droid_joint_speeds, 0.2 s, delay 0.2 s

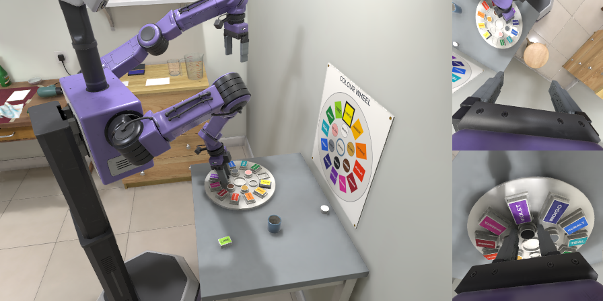R joints 115 16 35 117 64 58 -50, 416 -143 39, 18 -19 -96, 74 67 1, 40. L joints 123 -12 61 19 9 -141 86, 587 22 468, 0 0 -100, 0 100 0, 94. Torso joints 838. Base. Camera -88 -954 864, 43 69 -59, 84 -55 -3

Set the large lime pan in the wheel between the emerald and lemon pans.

[0.23, 0.11, 0.02, 0.17, 0.16, 0.07, -0.20, 0.58, 0.01, 0.01, 0.00, 0.04, -0.01, 0.02, 0.00, 0.00, 0.000, 0.000, 0.000, 0.00]
